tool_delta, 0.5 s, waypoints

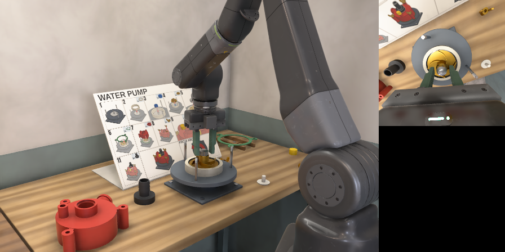R 48 367 1009, 0 100 0, 92 0 39, 37. Base. Camera 484, 0 28 96, 100 -1 0

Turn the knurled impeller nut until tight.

R500500500501501495463 B500500500
